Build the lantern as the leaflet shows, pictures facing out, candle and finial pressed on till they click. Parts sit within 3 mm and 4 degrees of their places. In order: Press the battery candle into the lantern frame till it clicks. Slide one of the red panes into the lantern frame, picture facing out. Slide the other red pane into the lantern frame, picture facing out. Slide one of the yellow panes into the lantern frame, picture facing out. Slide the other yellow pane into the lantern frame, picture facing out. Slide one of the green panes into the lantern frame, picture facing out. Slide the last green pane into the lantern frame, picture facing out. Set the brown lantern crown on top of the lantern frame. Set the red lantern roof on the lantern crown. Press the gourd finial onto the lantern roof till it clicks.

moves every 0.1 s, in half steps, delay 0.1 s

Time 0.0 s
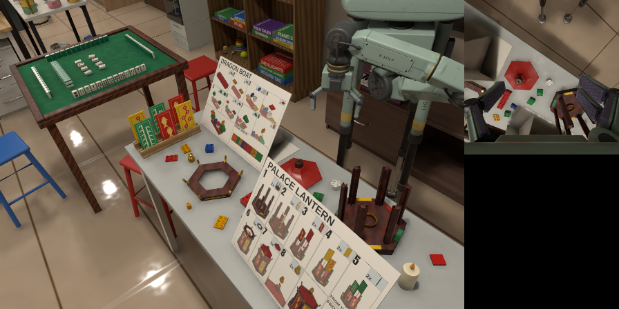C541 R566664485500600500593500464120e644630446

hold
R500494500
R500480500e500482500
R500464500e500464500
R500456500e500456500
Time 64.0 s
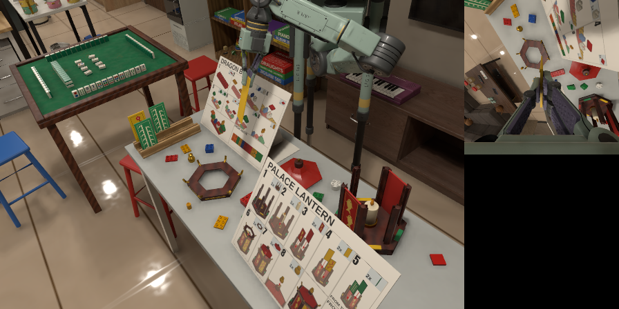C541 R506635492474594476592531523003e598617478

R607500414503452500500e599516529
R609500415504452501500e608498551
R608500417506454502500e598500553
R608500417509454502500e581510545
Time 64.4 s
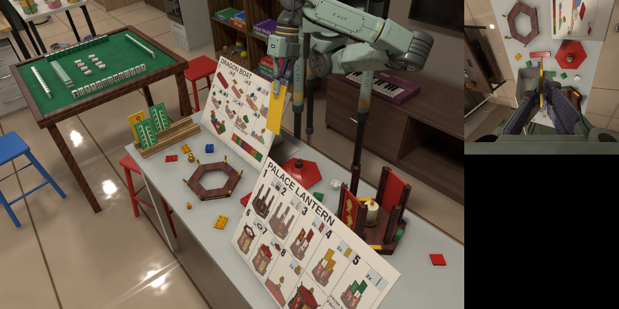C541 R529635474482594472579531554003e620619487

R604502419512456501500e570496554
R601502419514456501500e558488553
R603498420517454501500
R601500422520456498500
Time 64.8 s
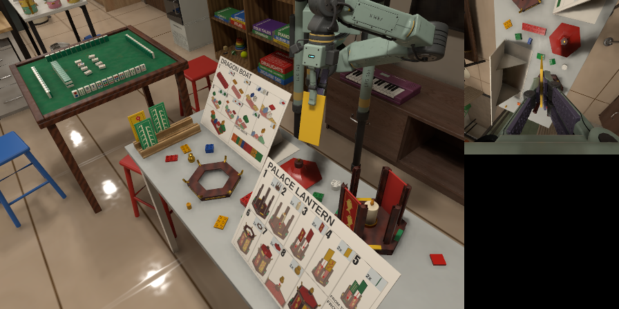C541 R551635457489597478556524579003e632619497

R600502423521458496500
R599500425521458496500
R597502424522456494500
R583508435518464493500e487480500
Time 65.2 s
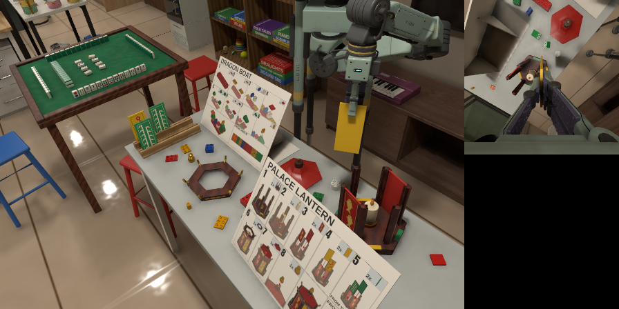C541 R573635441496600493528508596003e633618498

R564514451513472493500e487484500
R539524469506482495500
R517536485502492497500
R504528495
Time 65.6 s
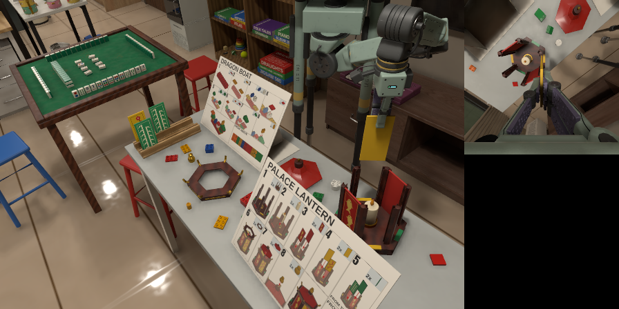C541 R582640433500600500514500599003e632618498

hold
hold
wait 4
R500502500
R498508499
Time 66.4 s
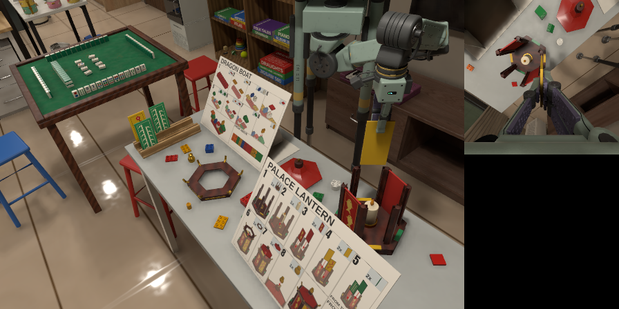C541 R582641433500600500514500599003e633618498

R498512499
R500512500
R500510500
R500510500
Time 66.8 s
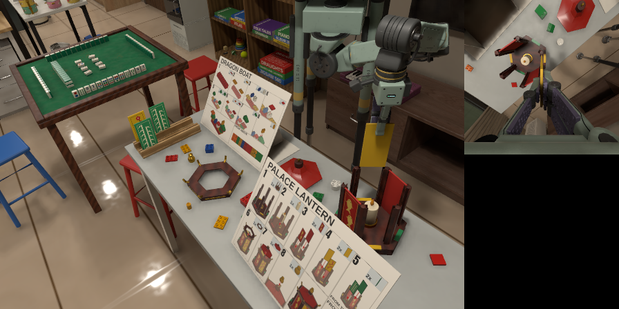C541 R582644433501600500514500599003e633620498

R500510500
R500508500
hold
hold
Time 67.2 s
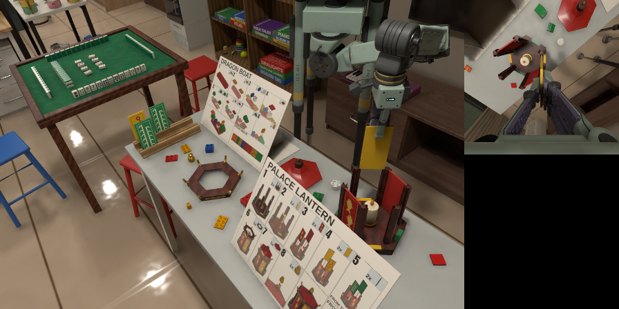C541 R582646433500600500514500599003e634621498

R500508500
R500520500
R500534500
R500548500e514508508
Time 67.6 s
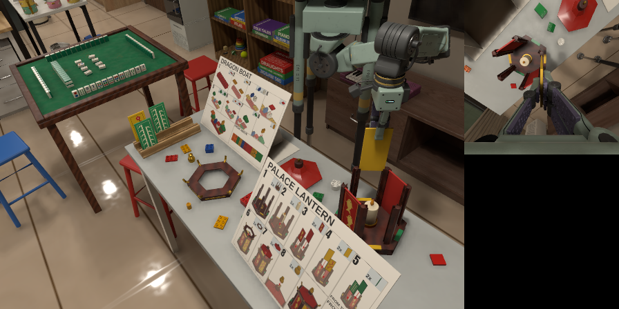C541 R582648433500600500514500599003e635623498

R500564500e516502515
R502572501e519514512
R500576500
R501578498
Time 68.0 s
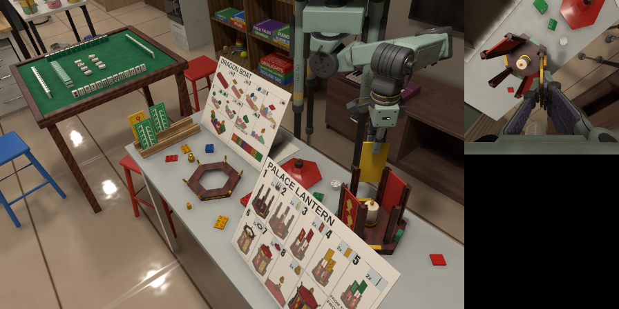C541 R582663433501600500514500599003e639626500

R500570500
R500560500
R500548500
R500534500
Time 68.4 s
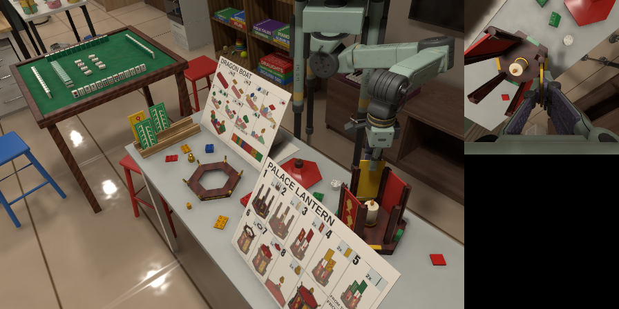C541 R582677433500600500514500599003e641632499

R500522500
R500514500
hold
hold
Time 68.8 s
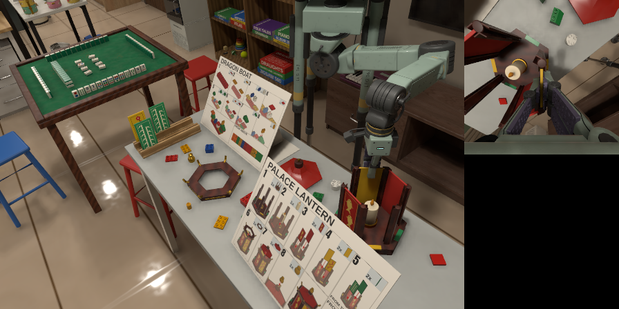C541 R582682433500600500514500599003e642634499

hold
R500500500500500500510
hold
hold
hold
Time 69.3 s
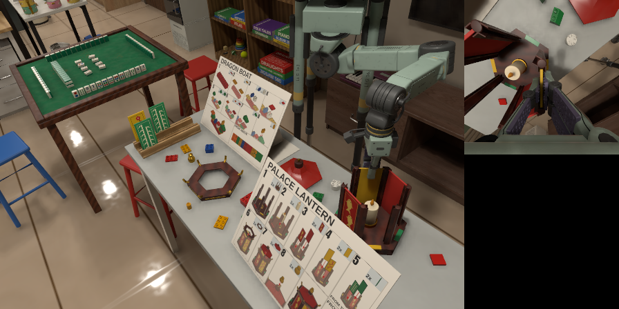C541 R582682433500600500514500599012e642634499

hold
hold
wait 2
R500480500
R500458500
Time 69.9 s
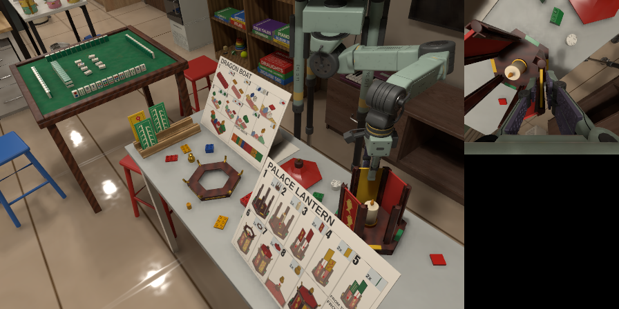C541 R582680433500600500514500599016e642634499

R496432502499498502500
R486420505496498502500
R460434509483494502500
R431456517471490505500
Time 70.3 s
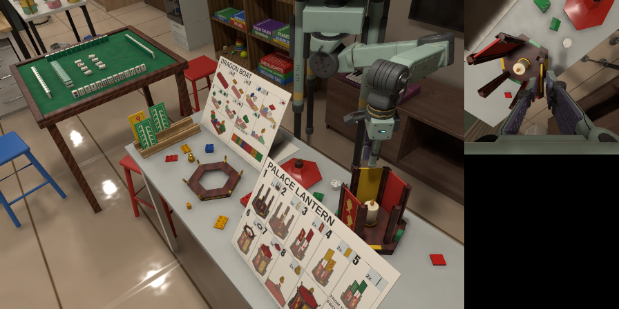C541 R578666434499600494511506599016e640626501

R404474526465488509500
R384480532465486513503
R376484536469484517500e478500476
R375484537477484517500e465508457
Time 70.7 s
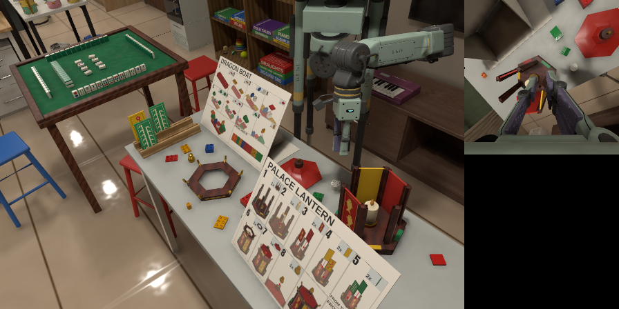C541 R555661440493595469499531595019e637623500

R376486536488486519500
R375484537498488519500e435494447
R376484536504488518500e426494445
R382486535507488518500e420500446
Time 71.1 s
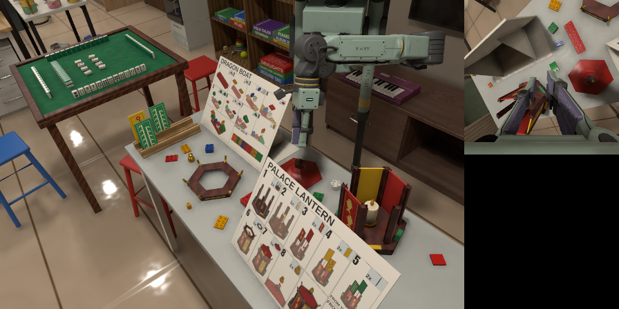C541 R528657448485592464485534593019e624621489

R383484536507488518503e417500451
R385484534508488516500e409516447
R389486533508488516500e409514454
R400490531507490513500e419500470
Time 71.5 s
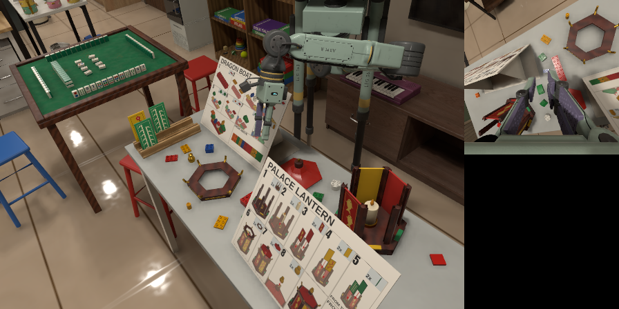C541 R503654456477592468473526593022e604623478

R422490525504492511500
R447492517504496508500
R475496506
R492500501500500503500
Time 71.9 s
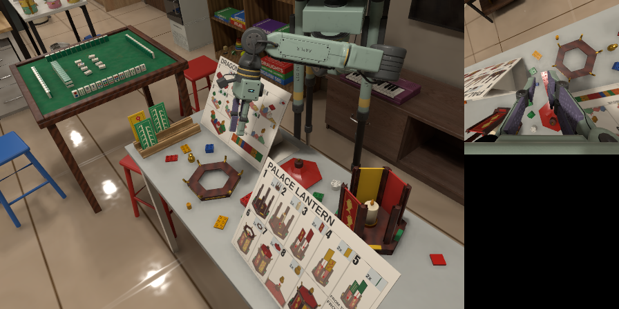C541 R491652459474592470468522592022e594621475

R500500500
hold
hold
hold
B499499500
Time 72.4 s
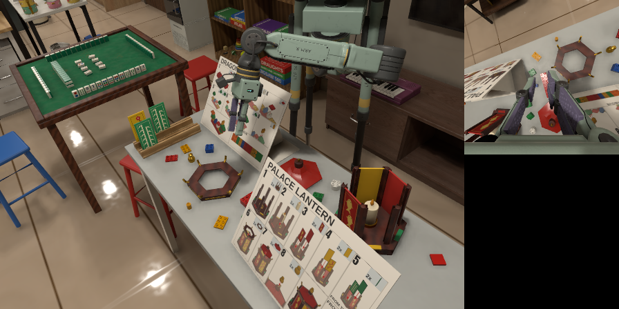C541 R491652459473591469468522592022e594621475

B496495500
B493489500
B489483500
B485477501
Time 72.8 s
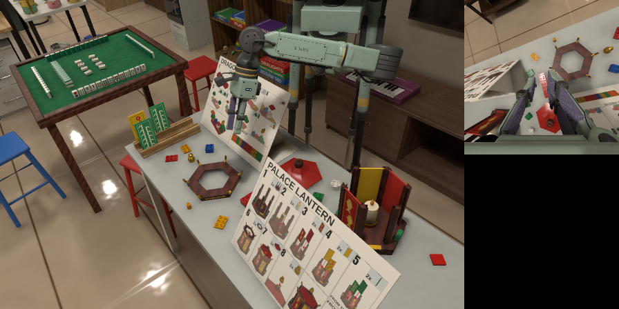C541 R488652464473591469468521592022e591621480

B481472501
B478468501
B476465500
B474461501
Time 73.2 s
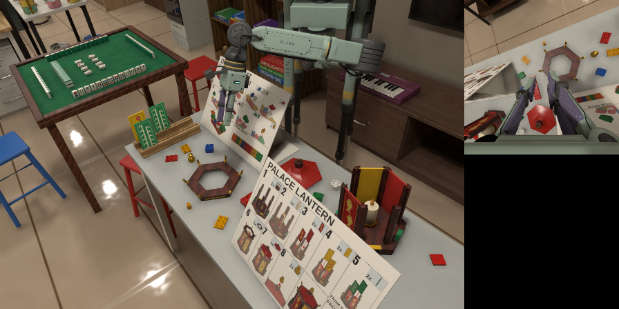C541 R479652477473591469468521592022e582621493

B473459501
B472458501
B473458501
B473459501
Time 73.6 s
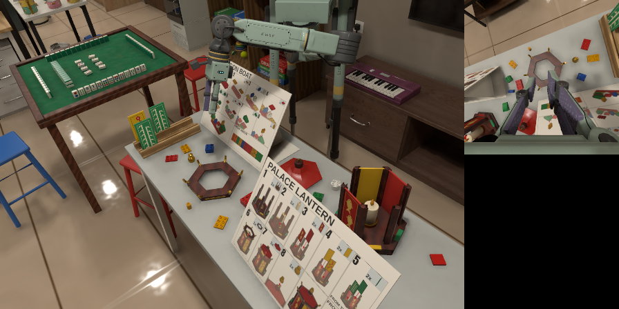C541 R467652494473591469467522592022e570621510

B474461501
B476464500
B477466500
B480470501
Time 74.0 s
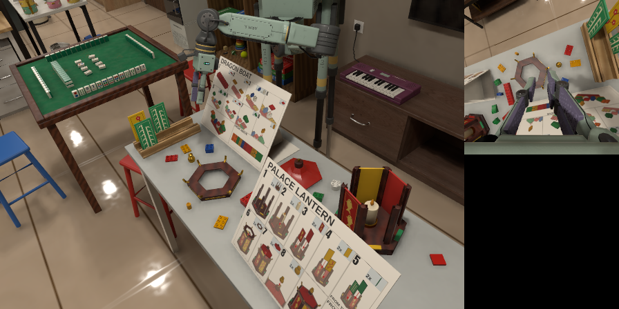C541 R456652510473591469467522592022e559621526

B483474501
B487479500
B490485500
B494492500
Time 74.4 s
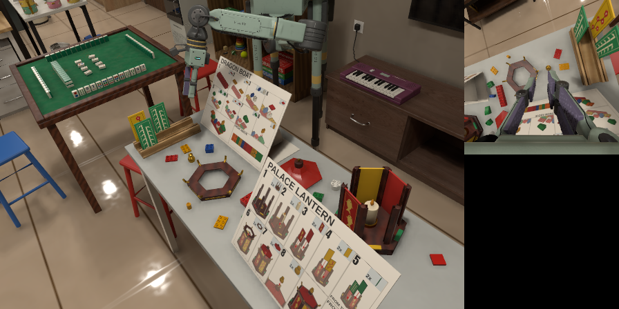C541 R449652519473591469467522592022e553621535

hold
hold
hold
hold
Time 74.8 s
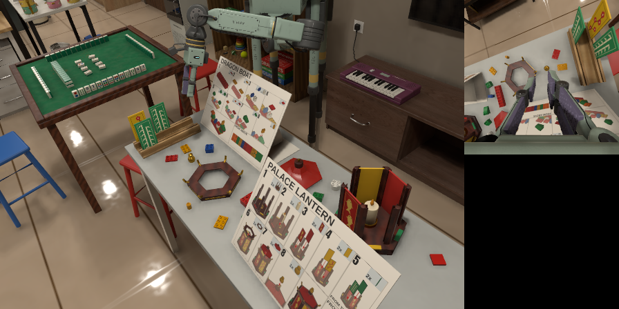C541 R449652519473591469467522592022e553621536

hold
hold
R481500505502498501500
R459500514504496505500
R429502523505494509500e440502489
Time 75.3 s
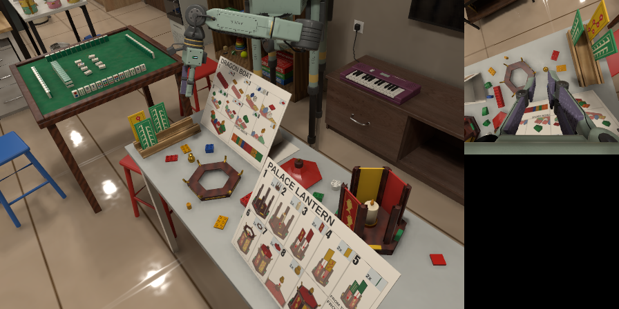C541 R445652520472591470466520592022e549621535

R405502528507490511500e412524480
R389502535509488512500e395522485
R382504538509488512500e393508498
R378502540511488509500
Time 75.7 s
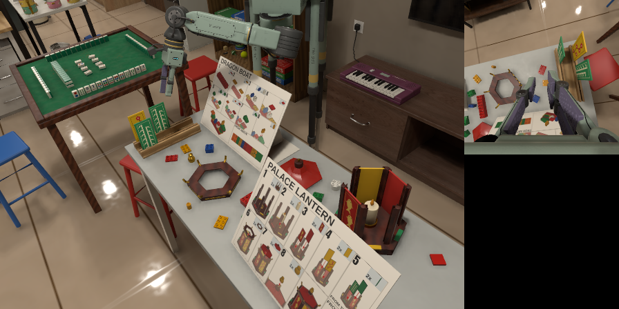C541 R422653527468591473457511590022e528624533

R381502539516488502500
R392502535521488489500
R408502530524488476500
R425504525523490470500
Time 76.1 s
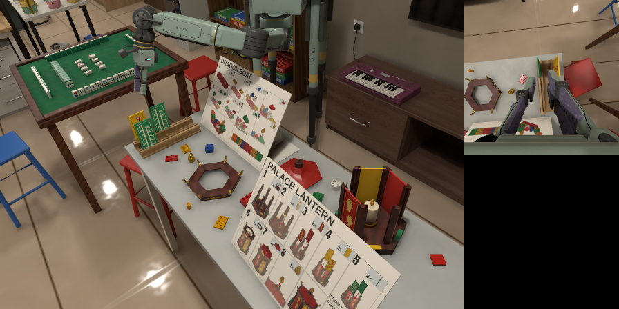C541 R399654535478596485449502586022e499622540

R443508521522494472500
R452508519518494473500
R467516513513494480500
R480528510507498488500
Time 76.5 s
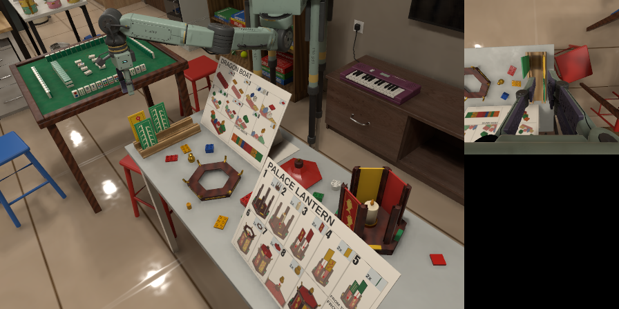C541 R389656539498600499445499584022e474624557

R492530501
R497516500
hold
R500498500500500500500
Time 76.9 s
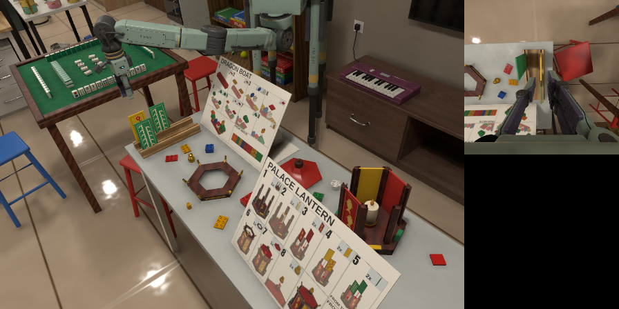C541 R388660539500600500445500584022e472626558

hold
hold
hold
Re502482504
Re505474506
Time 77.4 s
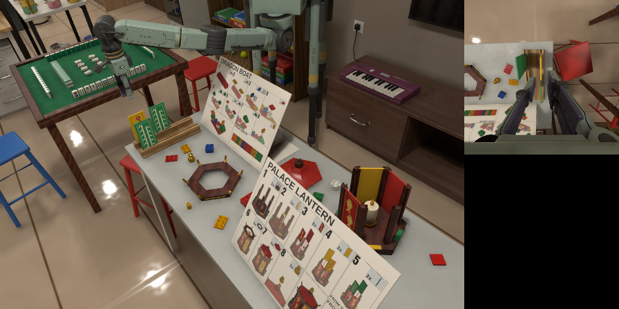C541 R388660539500600500445500584022e472625558

R500498500e505474509
Re504476511
Re504474511
Re503474512
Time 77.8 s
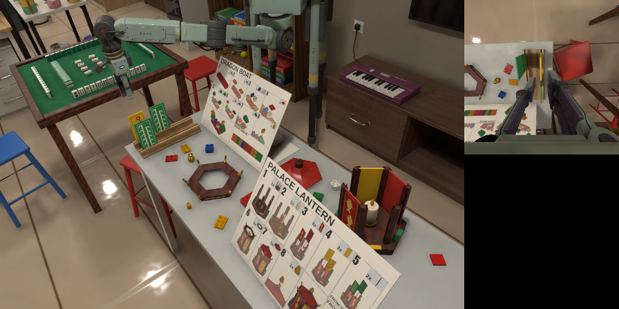C541 R387660539500600500445500584022e473619561

Re501478511
hold
hold
R500504500
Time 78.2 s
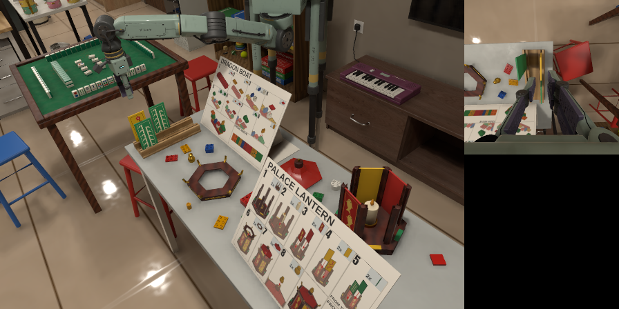C541 R388660539500600500445500584022e473616562

R501516498
R502532497500498500500
R501548496
R500556497
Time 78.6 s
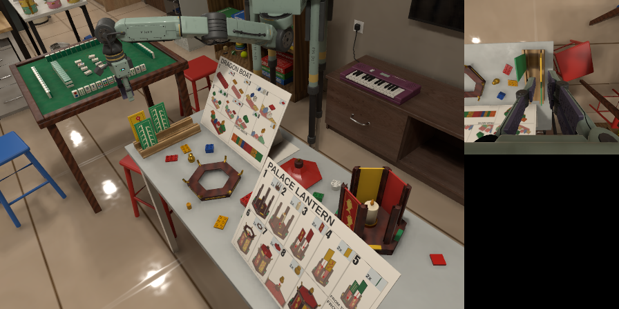C541 R388664539500600500444500583022e475618559

R500552500
R501538498
R500522500
hold
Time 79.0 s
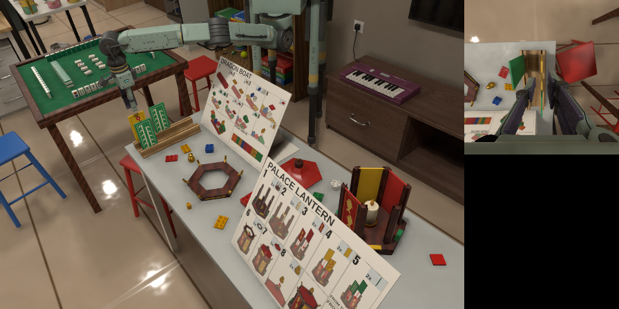C541 R388674539500600500444500583022e476620557

hold
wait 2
R503512500
R503526500500500500493
R501538498
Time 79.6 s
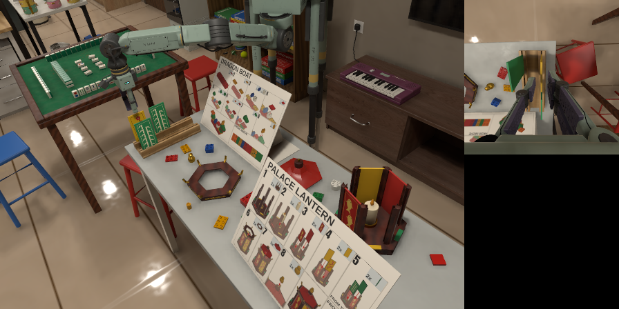C541 R388676539500600500444500583022e477621556

R500544500
R499542502
R499532502
R500516500
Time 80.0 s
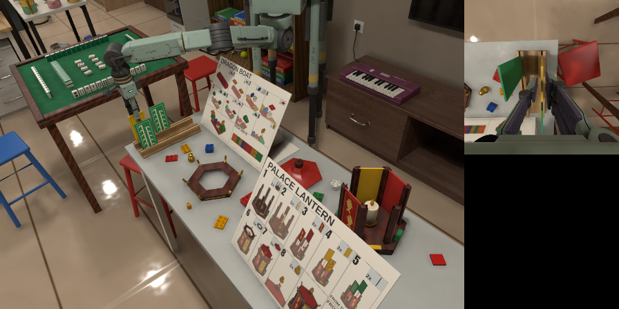C541 R388685539500600500444500583015e477624554

hold
R500500500
R500500500500500500485
hold
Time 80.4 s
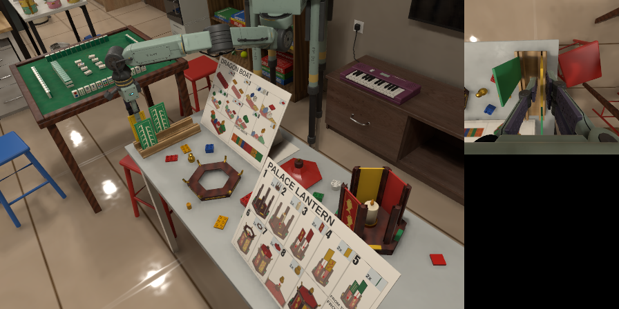C541 R388687539500600500444500583015e477624554

hold
hold
hold
hold
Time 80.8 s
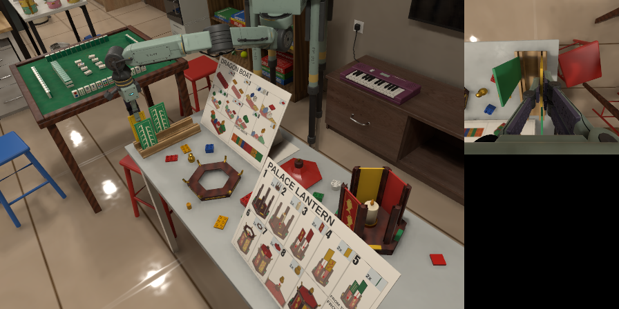C541 R388687539500600500444500583003e477624554

hold
hold
R500480500
R500454500
R500422500
